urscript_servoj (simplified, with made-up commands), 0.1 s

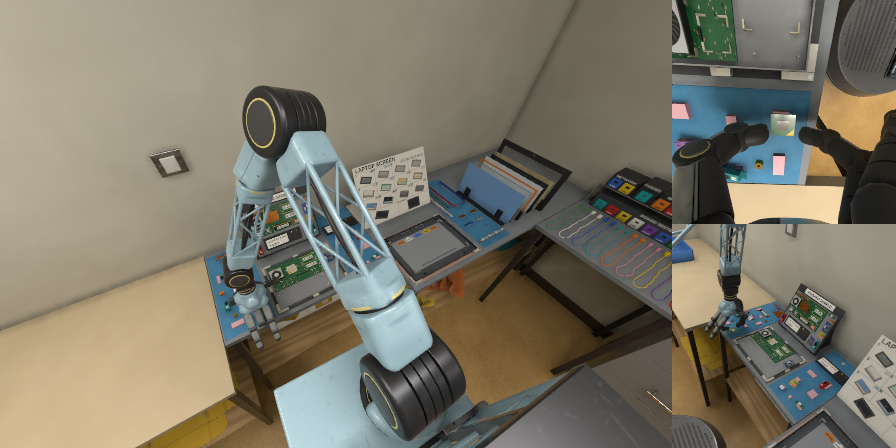R joints -5 49 27 124 -64 22 -98, 512 238 26, 0 0 -100, -100 -4 0, 36, tips 0 -31 158, 30 125 156, 0 28 160, -30 125 157. Torso joints 563. Base. Camera 12 168 935, 62 -30 -72, -44 -90 0
servoj([-0.0791, 0.8522, 0.4681, 2.1696, -1.1097, 0.3900, -1.7025])
rq_move(195)
set_thumb([0.000, -0.031, 0.158])
set_index([0.030, 0.125, 0.156])
set_middle([0.000, 0.028, 0.160])
set_ring([-0.030, 0.125, 0.157])
set_torso([0.563])
set_base([0.000, 0.000, 0.0000])

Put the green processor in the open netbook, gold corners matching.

servoj([-0.0929, 0.8616, 0.4437, 2.1699, -1.1355, 0.3624, -1.6806])
set_index([0.030, 0.126, 0.156])
set_ring([-0.030, 0.124, 0.157])
set_base([0.000, 0.000, -0.0002])
